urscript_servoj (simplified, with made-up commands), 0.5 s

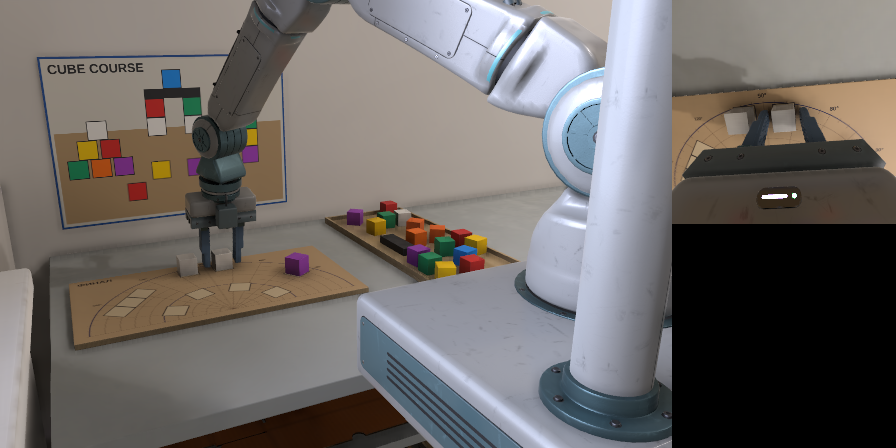R joints -24 57 -2 80 -3 33 26, 658 231 29, 18 0 -98, 0 -100 0, 44. Torso joints 537. Base. Camera -318 469 382, 87 -41 -29, -43 -90 -1
servoj([-0.4175, 0.9979, -0.0406, 1.4041, -0.0611, 0.5729, 0.4504])
rq_move(153)
set_torso([0.537])
set_base([0.000, 0.000, 0.0000])

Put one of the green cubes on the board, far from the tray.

servoj([-0.4163, 0.9505, -0.0411, 1.4177, -0.0595, 0.6057, 0.4491])
set_base([0.000, 0.000, -0.0001])
